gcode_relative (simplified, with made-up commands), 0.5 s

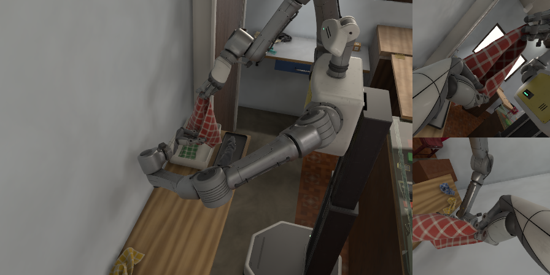R 507 127 582, 61 9 -79, -14 99 0, 0, tips 18 45 135, 27 52 135, 8 53 137, -12 52 132. L 498 170 405, -93 -36 -10, -34 93 -16, 0, tips 17 -42 135, 20 -55 136, 7 -52 135, -11 -51 131. Base. Camera 178 1222 1371, 21 -72 -66, -96 -29 1

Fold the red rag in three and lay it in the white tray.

T1 G91 G1 X2.0 Y-38.3 Z-28.9 A-9.2 B2.7 C-4.4 S0.0
T2 G91 G1 X3.0 Y-17.6 Z-17.0 A3.8 B-7.4 C7.9 S0.5
